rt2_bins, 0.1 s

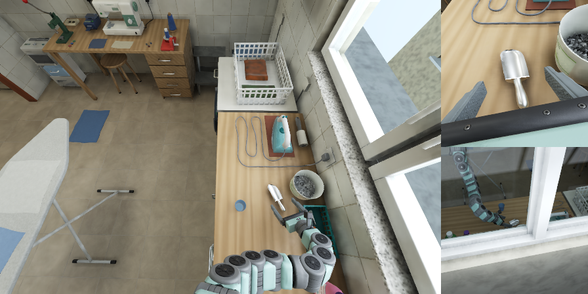R 561 -164 69, 50 54 -68, 76 -65 5, 103. Base. Camera 274 34 973, 39 24 -89, 53 -85 0

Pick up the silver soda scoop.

0 124 122 124 125 128 128 109 128 128 128
